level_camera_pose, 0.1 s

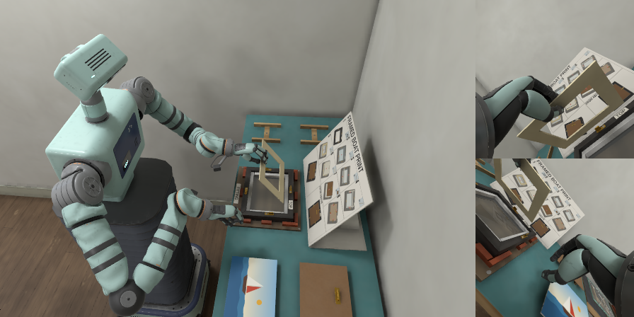R -48 914 627, 34 94 1, 94 -34 1, 12, tips 13 22 105, 13 57 106, 5 36 62. L 54 842 834, 70 70 -8, -70 71 9, 0, tips 13 -34 103, 19 -45 105, 5 -45 104. Base. Camera 1017, -3 70 71, 100 4 0
R488729407534594501594466501012t500500500i500500500m500500500 L513711459570570492430571509000t500500500i500500500m500500500 B500500500

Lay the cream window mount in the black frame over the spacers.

R488729407534594501594466502013 L513711456570570491430571509000t500491496i499507497m500506497
